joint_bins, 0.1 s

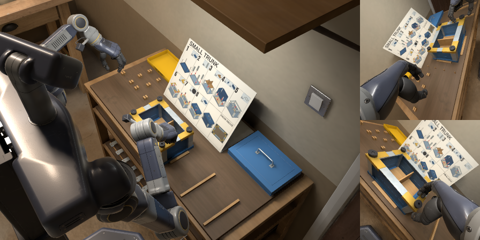R joints 9 30 -66 111 4 -94 46, 390 49 139, -2 3 -100, 95 31 -1, 51, tips 15 13 125, 24 80 125, 7 79 125, -10 40 61, -22 40 55. L joints 92 72 -73 84 99 -81 -52, 416 453 220, -1 -1 -100, -76 65 0, 34, tips 15 -22 124, 24 -72 126, 6 -71 125, -10 -40 66, -22 -39 60. Torso joints 656. Base. Camera -33 -646 1222, 38 53 -76, 81 -59 0

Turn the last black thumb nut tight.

128 128 128 128 128 128 128 140 128 128 128 128 128 128 128 128 128 128 128 128 127 129 128 128 128 128 128 128 128 128 92 128 128 128 128 128 128 128 128 128 128 128 128 128 128 128 128 128 128 128
